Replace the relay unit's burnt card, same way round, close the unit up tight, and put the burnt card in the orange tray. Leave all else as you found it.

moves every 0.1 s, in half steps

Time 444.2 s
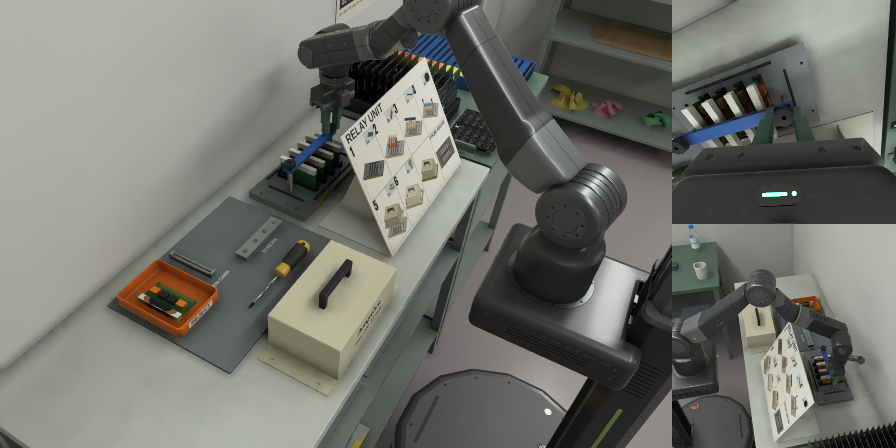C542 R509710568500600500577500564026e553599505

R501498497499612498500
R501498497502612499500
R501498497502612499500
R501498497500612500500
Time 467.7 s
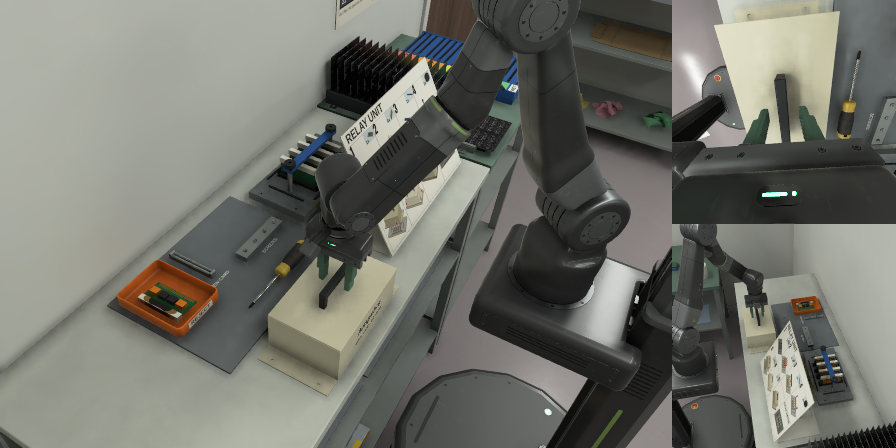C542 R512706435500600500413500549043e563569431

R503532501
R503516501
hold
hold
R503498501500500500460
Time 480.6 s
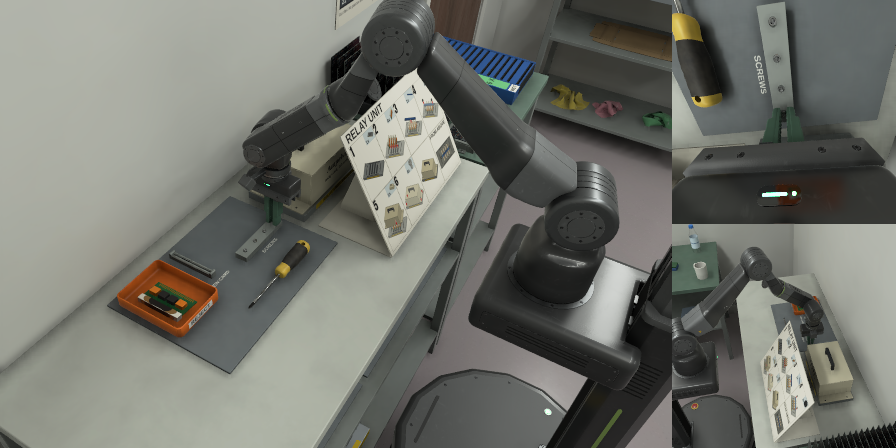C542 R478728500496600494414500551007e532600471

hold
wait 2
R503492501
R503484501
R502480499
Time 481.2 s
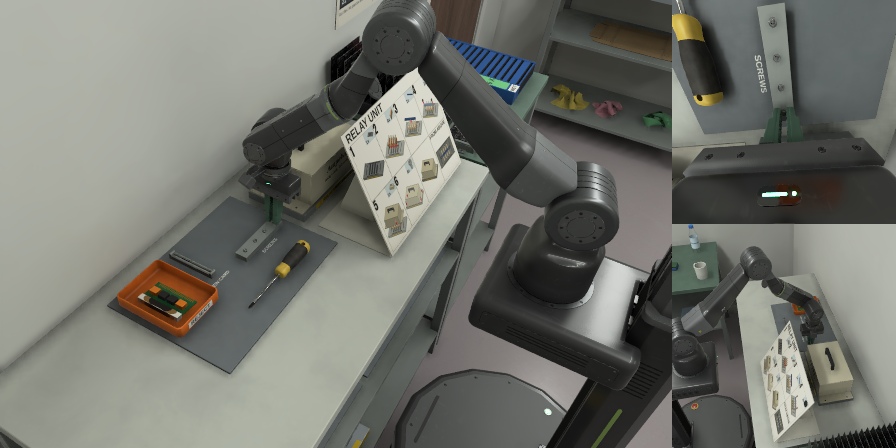C542 R478727500496600494414500551007e533599471

R502476499
R503464503
R509448512
R521430528
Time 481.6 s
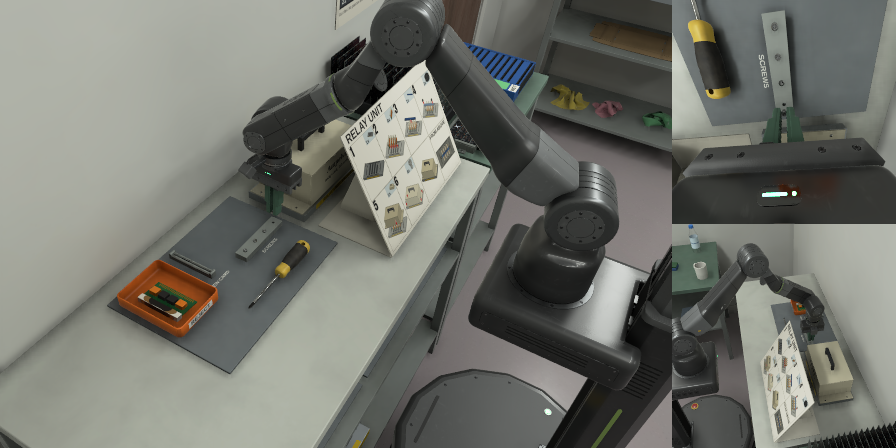C542 R479719501496600494414500551007e536594470

R531418544
R539414554
R541418559
R546436568
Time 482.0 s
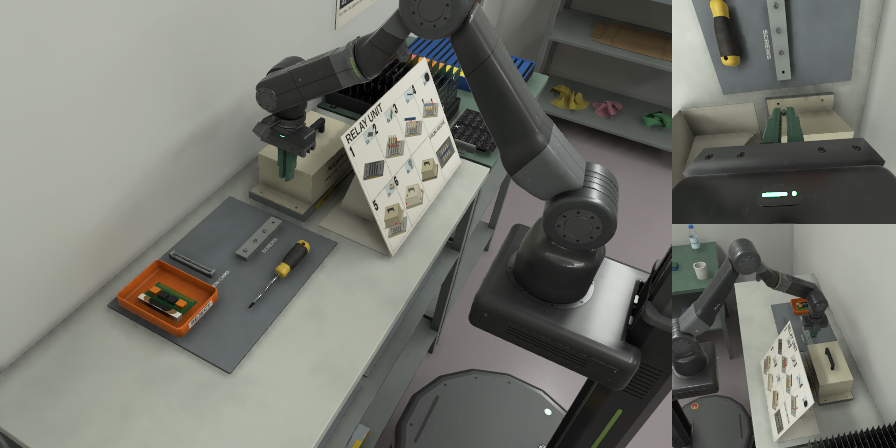C542 R486702512496600494414500551007e547585474

R554456578
R559478585
R560492589
R560498589
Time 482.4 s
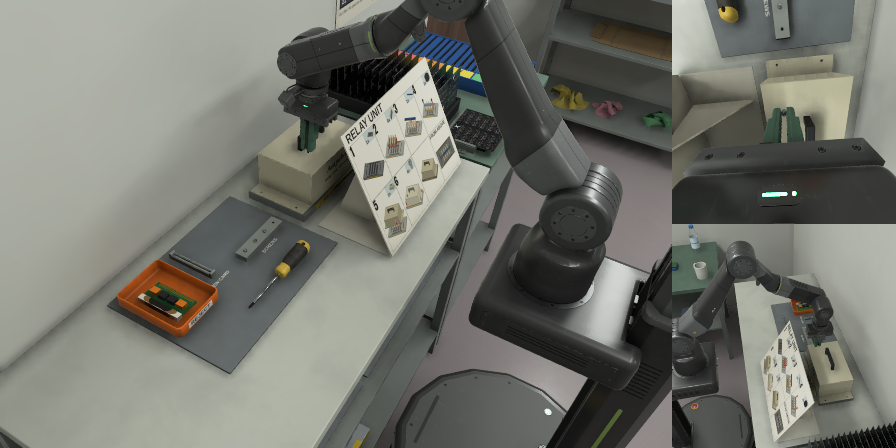C542 R498696530496600494414500551007e554582483

R562498588
R562500588
R562500588
R560500589
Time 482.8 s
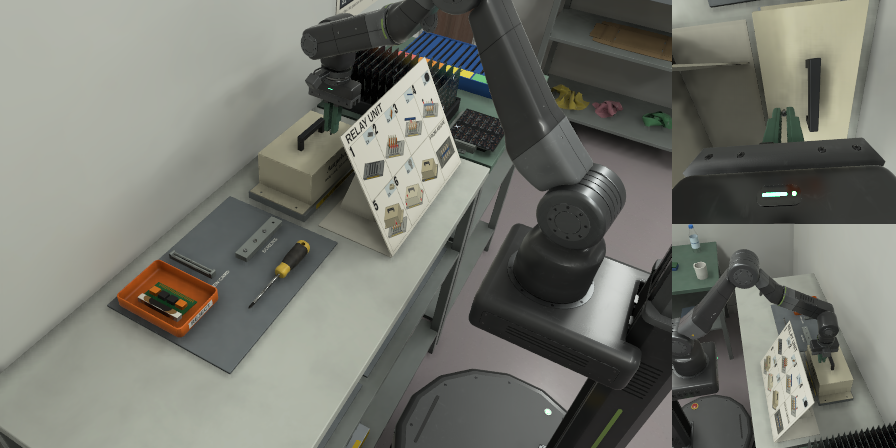C542 R509696547496600494414500551007e559584493

R560498589
R561504586500500500500
R558514581
R540544558
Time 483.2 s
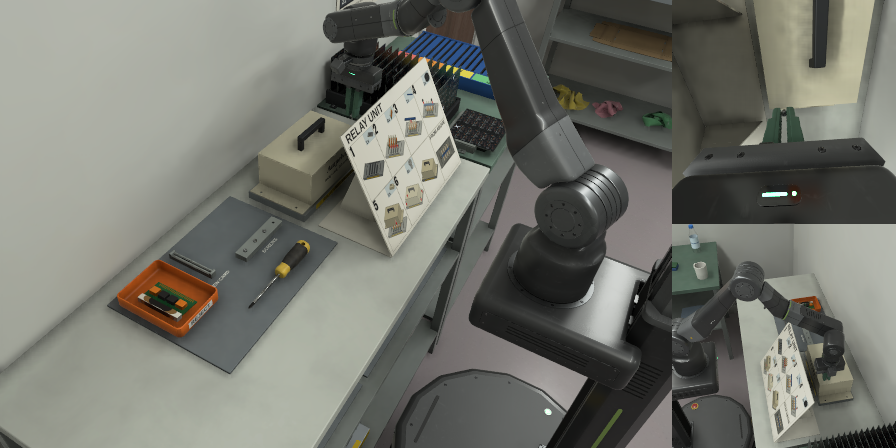C542 R524697568496600494414500551007e564588505

R524576532
R510592511
R503590501
R500570496
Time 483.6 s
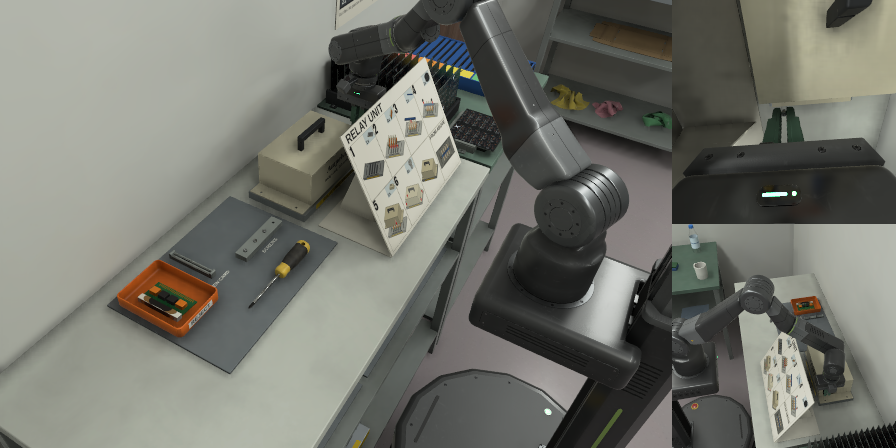C542 R527713573497600493414500551007e561598513

R500544496
R501518497
hold
hold
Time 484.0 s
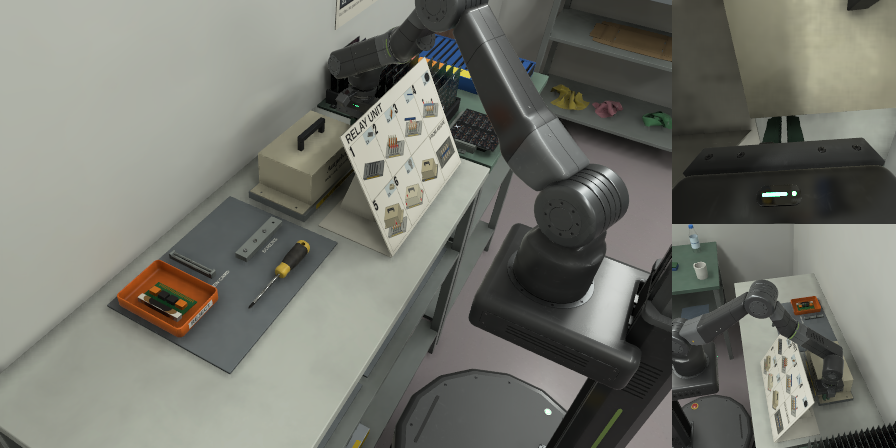C542 R527722573496600494414500551007e560602514

hold
hold
R499498496
R498498494
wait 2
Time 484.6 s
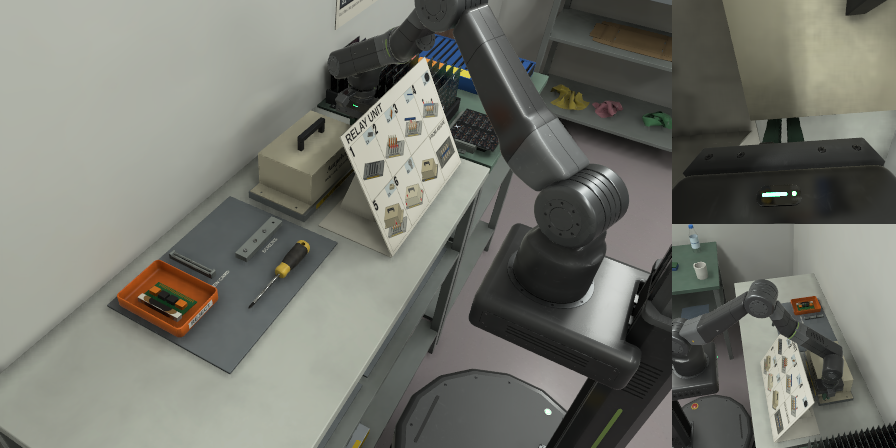C542 R526722573496600494414500551007e559601514

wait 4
R502506499
R502512499
R502512499
R501506497
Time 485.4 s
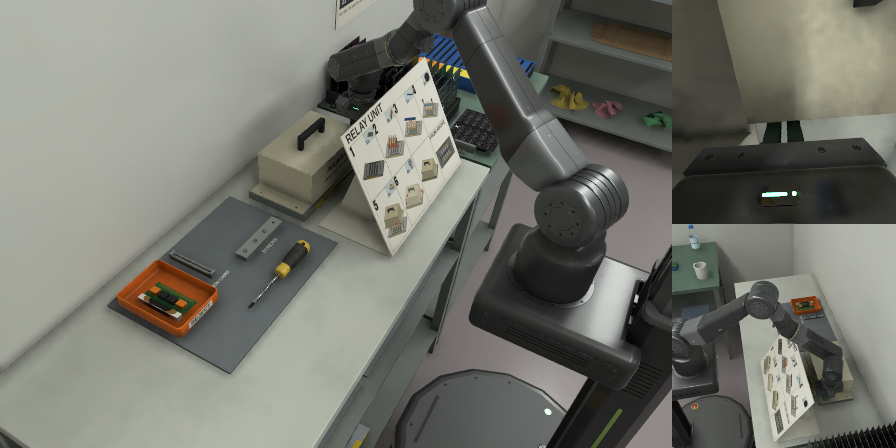C542 R526724573496600494414500551007e559603515

R501504497
R500504496
R501504497
R501504497
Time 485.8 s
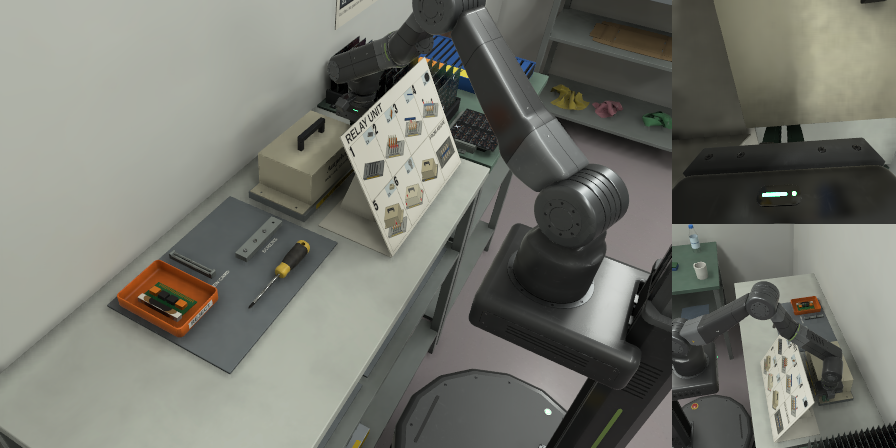C542 R527725573496600494414500551007e559603515

R501504497
hold
hold
hold
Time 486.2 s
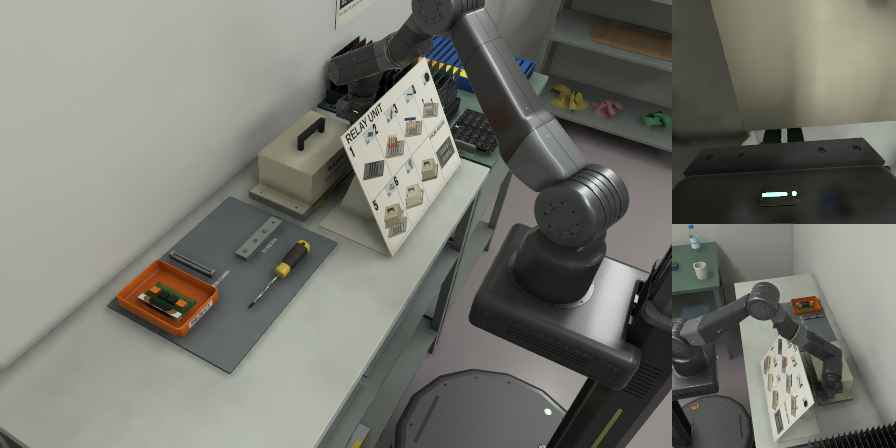C542 R527726573496600494414500551007e558604515

R499498498500500500512
hold
hold
R501498497
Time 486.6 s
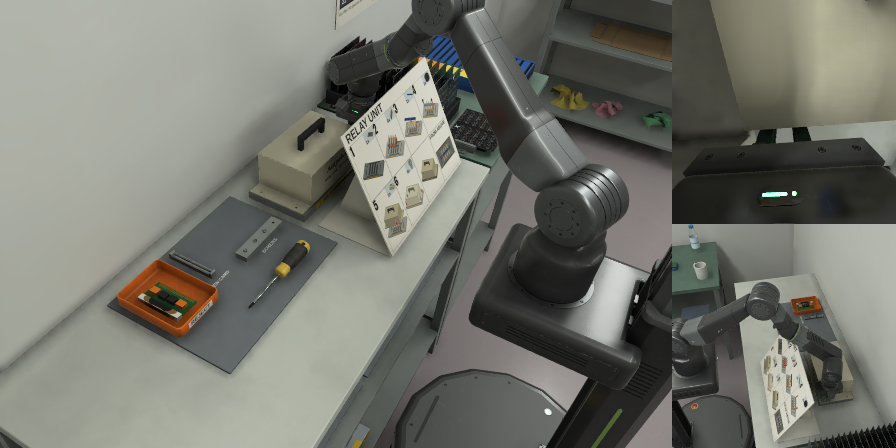C542 R526726573497600494414500551019e558604515

hold
hold
hold
R501476497
R501450497
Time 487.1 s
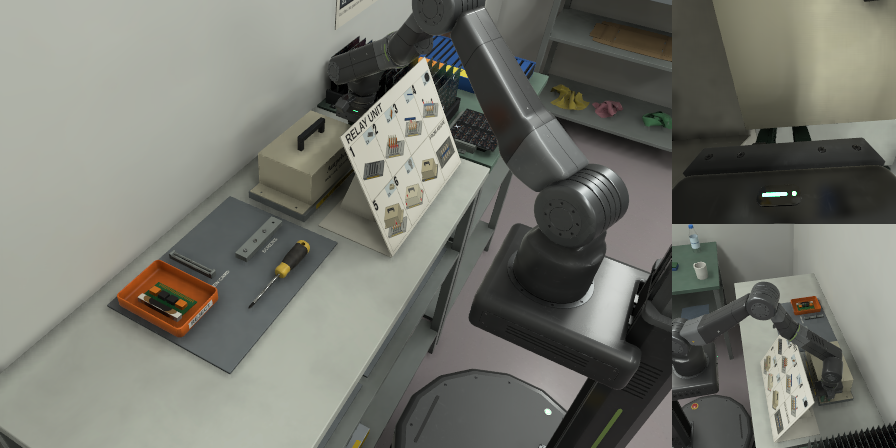C542 R526724573496600494414500551019e559603515

R501422497
R499406496
R491402486
R483414470
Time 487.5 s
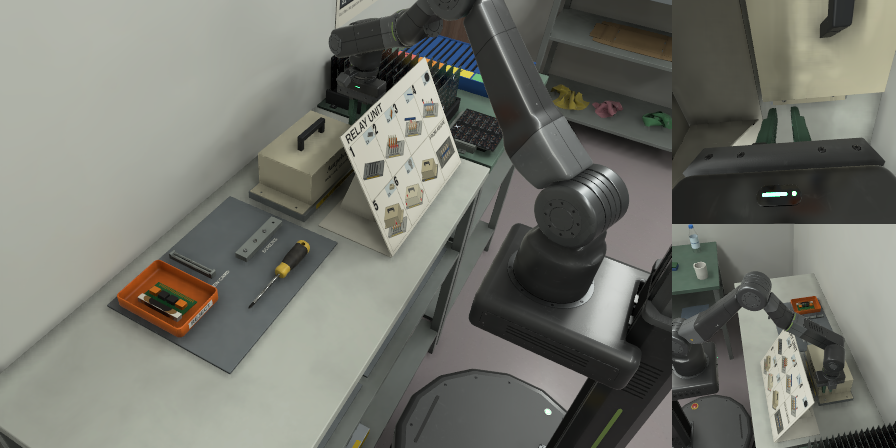C542 R526706572496600494414500551019e563593509

R467444446
R453476426
R445494414
R444498412
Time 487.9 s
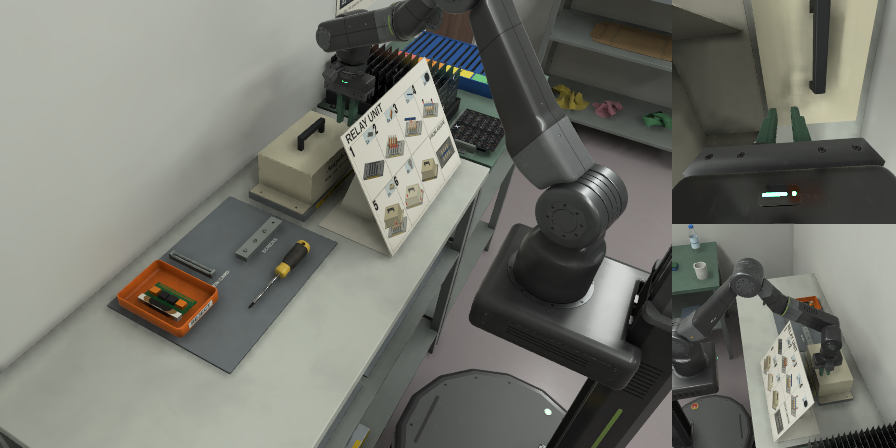C542 R517699558497600494414500551019e561586499

R444498412
R444498412
R446498411
R445498414
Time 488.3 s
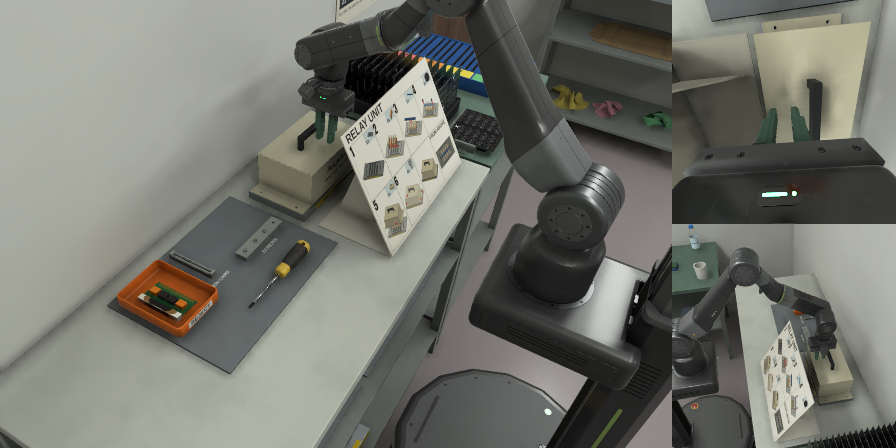C542 R506699541497600494414500551019e556584488

R445498414
R445500414
R447506413
R447516415
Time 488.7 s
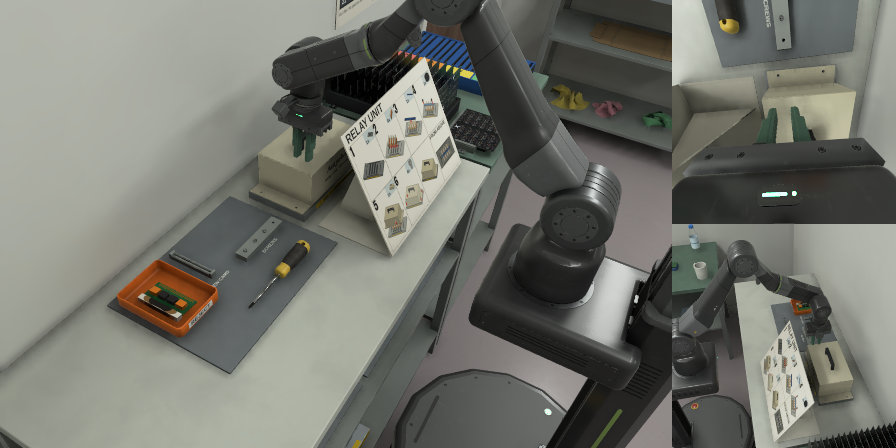C542 R492699520497600494414500551019e551583478

R451534420
R454550427
R458560432
R459564436
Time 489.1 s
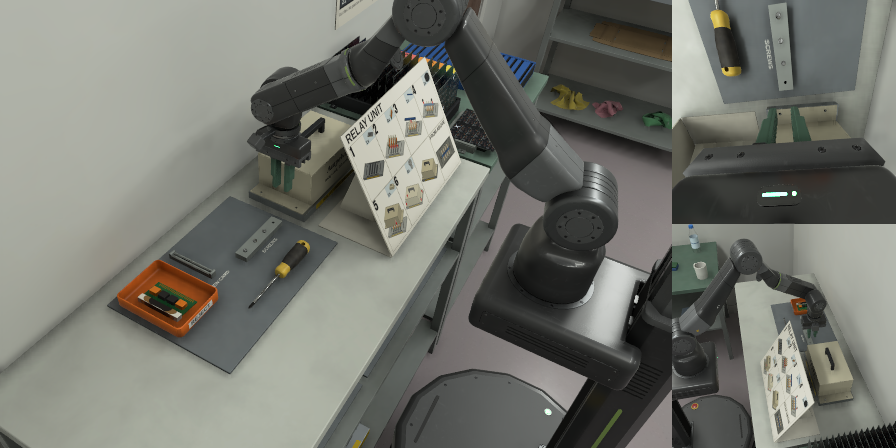C542 R482709504497600494414500551019e542589471

R463564439
R467558446
R477542460
R486526473
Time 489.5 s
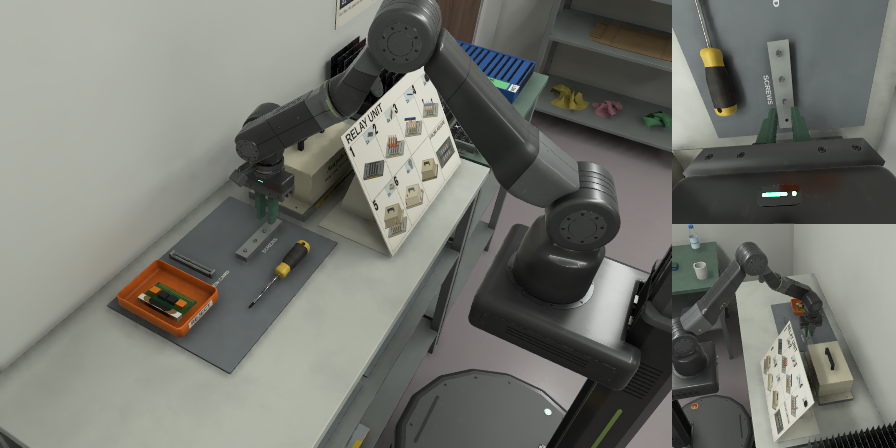C542 R475721494497600494414500551019e533596466

R493510488
R499502496
hold
hold
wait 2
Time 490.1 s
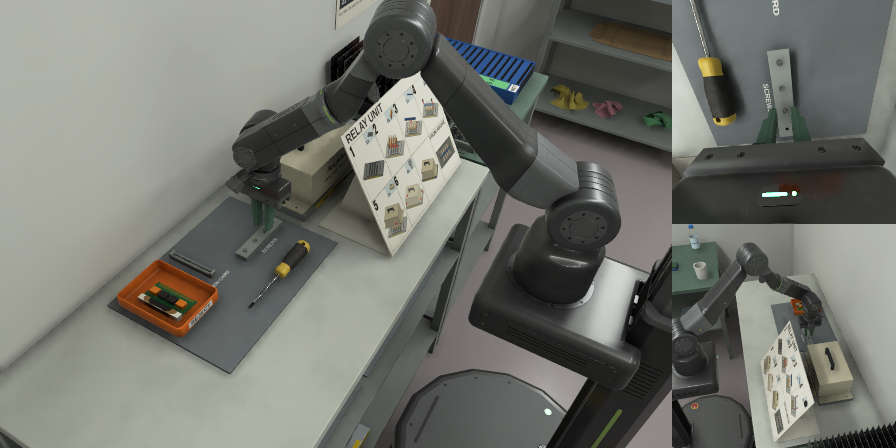C542 R473723491496600494414500551019e532598465

R503498503
hold
hold
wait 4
R503510501
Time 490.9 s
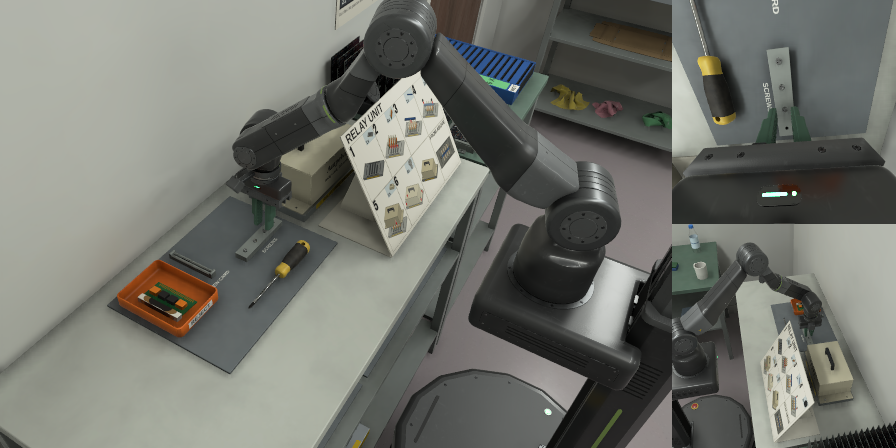C542 R473723492496600494414500551019e532598465

R503522503
R503524503502500499500
R503516501
R502508499
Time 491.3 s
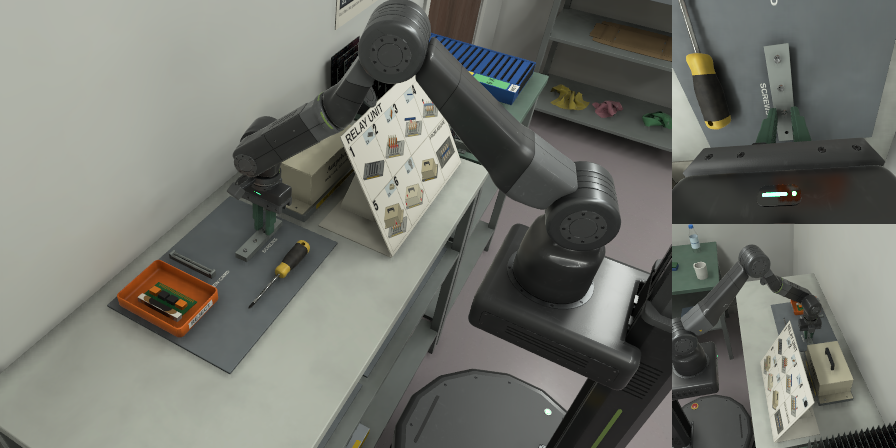C542 R473728492497600494414500551019e530600466

hold
hold
R502498499500500500481
hold
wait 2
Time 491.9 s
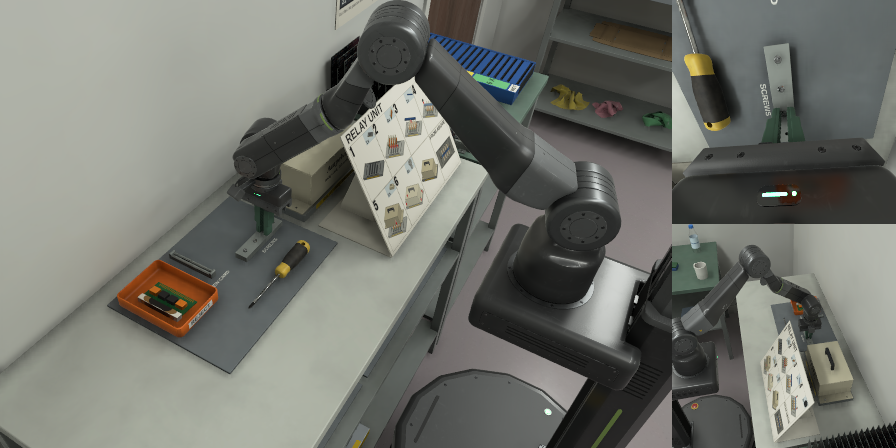C542 R473728492497600494414500551008e530601466

hold
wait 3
R503492501
R503486501
R502480499
